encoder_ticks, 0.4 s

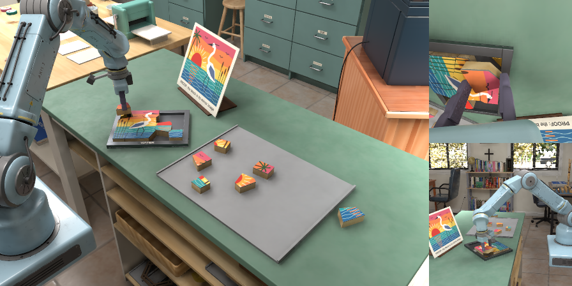R joints -33 46 -6 87 -16 61 42, 556 273 65, -5 -9 -99, 49 87 -11, 46. Torso joints 463. Base. Camera -91 -781 754, 58 56 -59, 69 -73 -1
1668,2574,1985,3033,1871,2746,2521,46,463,0,0,2048

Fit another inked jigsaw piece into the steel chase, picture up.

1673,2585,1986,3046,1879,2717,2527,38,463,0,0,2048
